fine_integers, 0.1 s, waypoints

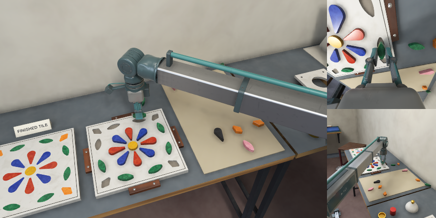R 765 552 54, 0 0 -100, 91 -41 0, 20. Base. Camera 69 776 780, 65 -30 -70, -46 -89 -4
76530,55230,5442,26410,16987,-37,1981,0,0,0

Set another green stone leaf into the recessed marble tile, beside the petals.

76541,55637,5309,26316,17265,11,1014,-2,-16,0
